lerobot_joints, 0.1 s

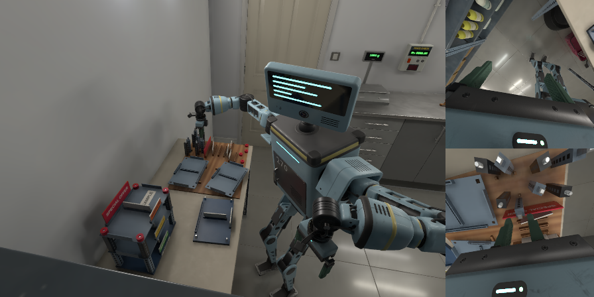R joints 110 94 -102 81 -90 85 19, 320 -686 168, 0 0 -100, -53 -85 0, 32. L joints 24 109 3 131 114 -88 40, 286 392 317, 0 0 -100, 0 -100 0, 110. Torso joints 495. Base. Camera 694 672 1032, -30 -76 -58, -93 37 0
{"right_j1.pos": 110.2, "right_j2.pos": 94.2, "right_j3.pos": -101.9, "right_j4.pos": 80.8, "right_j5.pos": -89.9, "right_j6.pos": 85.3, "right_j7.pos": 18.6, "right_grip.pos": 29, "left_j1.pos": 24.3, "left_j2.pos": 109.4, "left_j3.pos": 3.0, "left_j4.pos": 131.2, "left_j5.pos": 113.8, "left_j6.pos": -88.2, "left_j7.pos": 39.6, "left_grip.pos": 100, "t1.pos": 494.9, "forward.pos": 0.0, "left.pos": 0.0, "turn_left.pos": 0.0}

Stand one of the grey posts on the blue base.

{"right_j1.pos": 109.7, "right_j2.pos": 94.1, "right_j3.pos": -102.3, "right_j4.pos": 80.7, "right_j5.pos": -89.7, "right_j6.pos": 84.5, "right_j7.pos": 18.6, "right_grip.pos": 29, "left_j1.pos": 24.3, "left_j2.pos": 109.4, "left_j3.pos": 3.0, "left_j4.pos": 131.2, "left_j5.pos": 113.8, "left_j6.pos": -88.1, "left_j7.pos": 39.6, "left_grip.pos": 100, "t1.pos": 494.9, "forward.pos": 0.0, "left.pos": -0.1, "turn_left.pos": 0.0}
